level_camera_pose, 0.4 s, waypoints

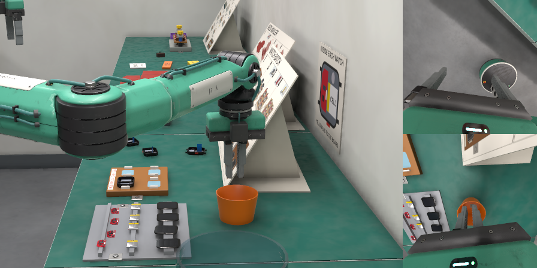R 69 448 1194, 1 100 1, 99 -1 15, 12. L -577 295 1951, 0 100 0, 47 0 -88, 110. Base. Camera 537, 0 30 96, 100 0 0
R517612548501600501599499515012 L356574738500600500547500412110 B500500500

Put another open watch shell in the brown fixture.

R505611573500600501586499552048
